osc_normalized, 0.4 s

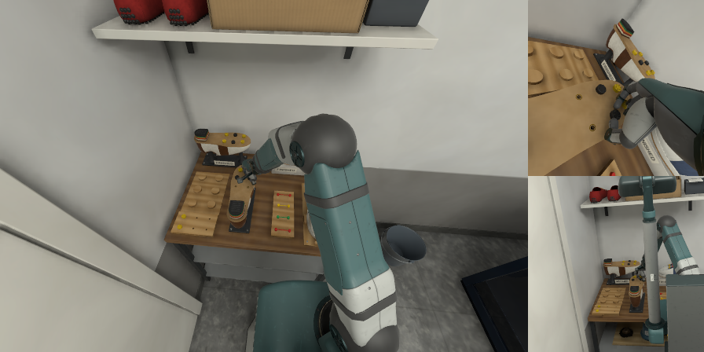R 565 289 128, 0 0 -100, 88 47 0, 11, tips 15 29 107, 22 65 108, 7 45 69. Base. Head 5 50. Camera 17 180 813, 64 6 -77, 9 -100 0

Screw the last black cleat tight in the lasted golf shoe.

[0.000, 0.000, 0.000, 0.000, 0.000, 0.000, 1.00, 0.021, 0.065, -0.012, -0.012, -0.072, -0.017, 0.000, 0.000, 0.000, 0.000, 0.000, 0.000, 0.000, 0.000]
